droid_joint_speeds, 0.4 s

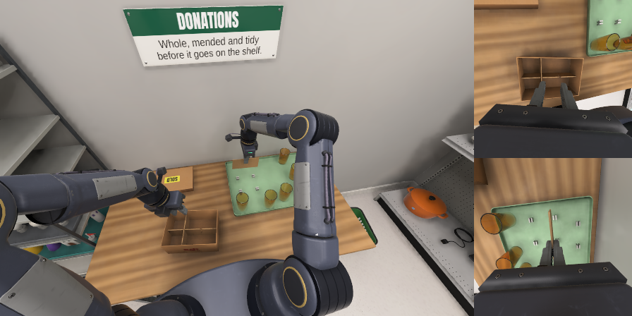R joints 3 51 4 69 -23 62 -72, 590 -214 160, -2 5 -100, 99 -11 -3, 2. L joints -36 24 -28 121 7 36 -12, 379 106 204, 5 -24 -97, -28 -94 21, 30. Torso joints 587. Base. Head -15 47. Camera 50 -21 800, 65 -18 -74, -26 -96 0

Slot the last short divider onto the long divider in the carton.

[0.25, -0.13, 0.25, 0.05, 0.49, 0.23, -0.02, 1.00, 0.70, -0.06, 0.52, 0.02, 0.67, -0.07, -0.91, 0.73, 0.000, 0.000, 0.000, 0.000, 0.00, 0.00]
